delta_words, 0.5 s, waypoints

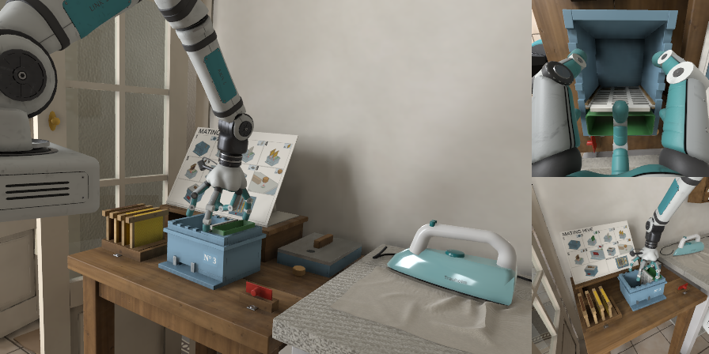R -106 281 1085, -13 99 11, 99 13 -2, 105, tips 0 -83 147, 76 -24 147, 46 63 147, 12 -16 109, -75 -25 147. Base. Camera 1227, 1 15 99, 100 -5 0

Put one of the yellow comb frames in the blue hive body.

R right 1 up 14 near 1 open 8t500502500i500500500m508511498r500500501l486496497 B500500500
